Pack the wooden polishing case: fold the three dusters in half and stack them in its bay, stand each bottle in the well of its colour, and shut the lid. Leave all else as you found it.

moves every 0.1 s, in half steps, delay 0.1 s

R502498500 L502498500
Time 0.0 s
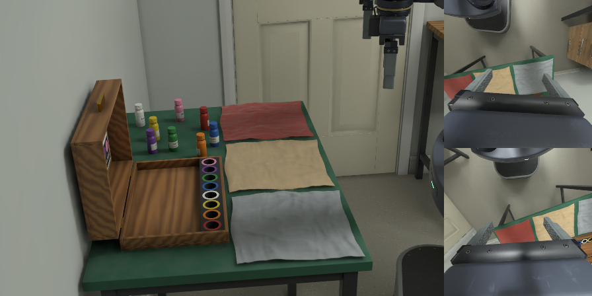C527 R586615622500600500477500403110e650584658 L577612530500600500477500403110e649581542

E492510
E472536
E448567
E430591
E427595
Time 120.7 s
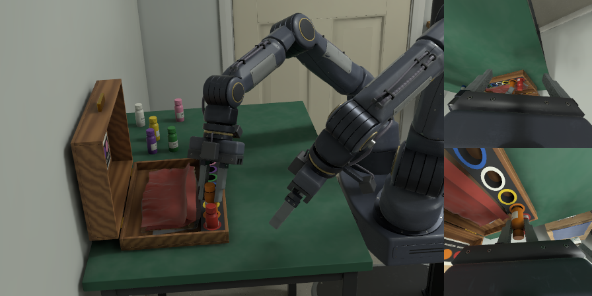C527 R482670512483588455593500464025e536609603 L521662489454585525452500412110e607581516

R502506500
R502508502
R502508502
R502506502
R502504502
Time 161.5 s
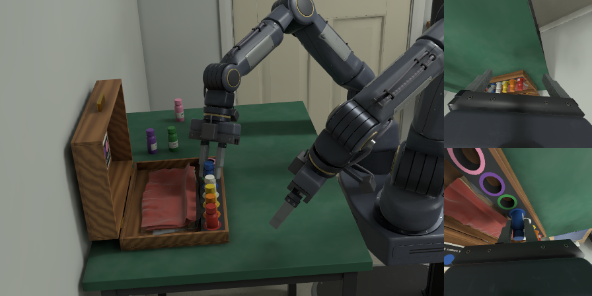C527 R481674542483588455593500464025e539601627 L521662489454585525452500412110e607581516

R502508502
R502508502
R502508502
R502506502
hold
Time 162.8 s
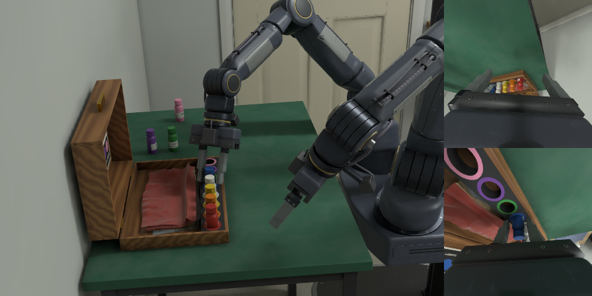C527 R481677543483588455593500464037e538601627 L521662489454585525452500412110e607581516

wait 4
R504484502
R506468504500500500503
R506454510
R503450518500502502504
R494460542500508500500
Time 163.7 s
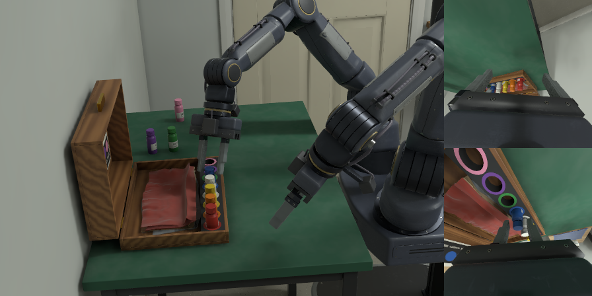C527 R482669544483588455593500464041e540600628 L521662489454585525452500412110e607581516

R483472567500514500500
R474482585500522500500
R470488589500526500500
R466490592500528500500
R463492594500528500503
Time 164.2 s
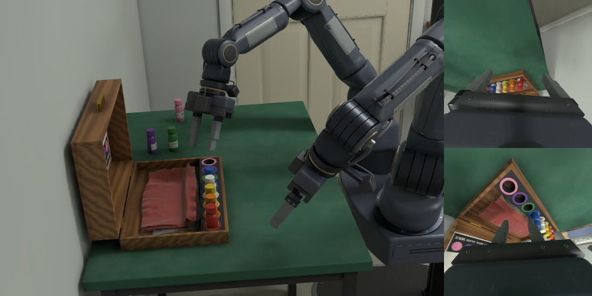C527 R475663564475588459585500448041e547595638 L521662489454585525452500412110e607581516

R464496590500528500500
R462498590500530500500
R460498588500530500500
R458500584500528500500
R454502580502526500500
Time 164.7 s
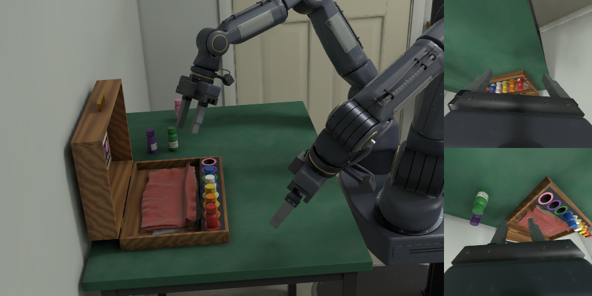C527 R464663588465588467568499427044e551593645 L521662489454585525452500412110e607581516

R454508576502526500500
R463516560500522500500
R474524545500516502500
R487532523
R496536508500502500500
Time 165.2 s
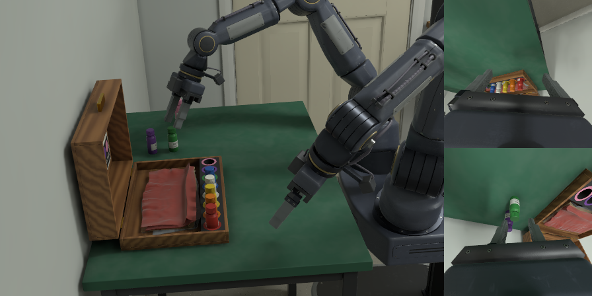C527 R454667604459588475553500415044e549595647 L521662489454585525452500412110e607581516

R500538502
R502538500
R502532500
R502524500
R502512500
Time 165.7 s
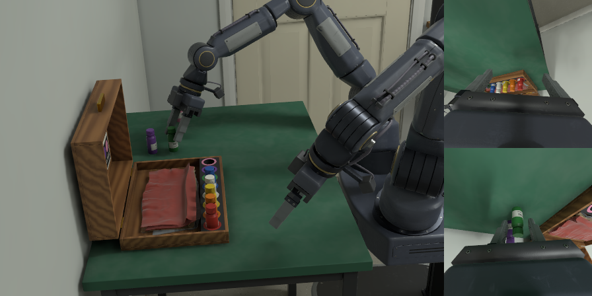C527 R454677605459588475552500415044e546598647 L521662489454585525452500412110e607581516

hold
hold
R502498500500500500496
hold
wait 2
R502498500500500500496
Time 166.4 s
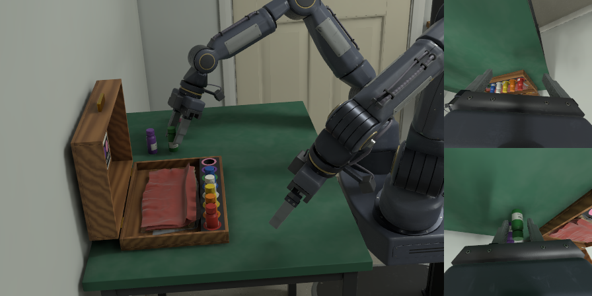C527 R454678605460588475552500415040e545598647 L521662489454585525452500412110e607581516

hold
R502498500500500500496
hold
R502500500500500502496
hold
